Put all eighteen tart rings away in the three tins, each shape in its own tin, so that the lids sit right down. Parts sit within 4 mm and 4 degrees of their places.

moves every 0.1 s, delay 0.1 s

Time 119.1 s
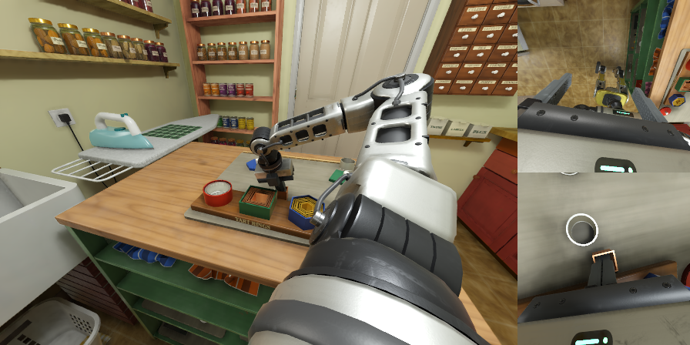C529 R515587370533592521593472474000e559510335 L404483230500600500550500587110e443463180 E441530

R500473501
R500470500499501504500
R499484499495502511500
R498497499492502516500
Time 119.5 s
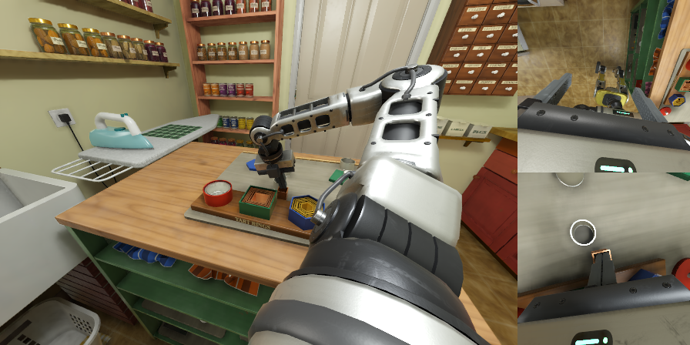C529 R515578369529594520593476474000e563505331 L404483230500600500550500587110e443463180 E441530

R497500499492503517500
R497500499492503517500
R497500499491503517500
R498500499493502513500
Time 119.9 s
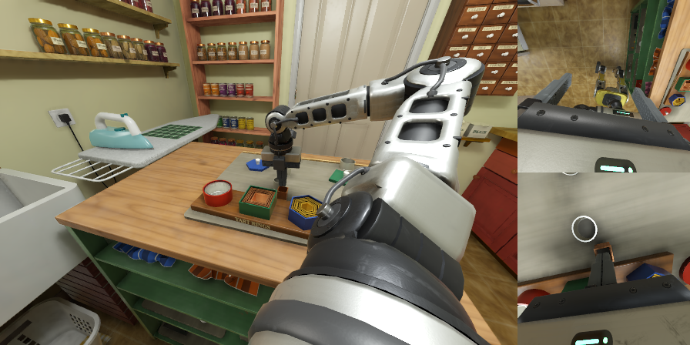C529 R513578369508599508596494472000e567505326 L404483230500600500550500587110e443463180 E441530

R499500500497501506500
hold
hold
hold
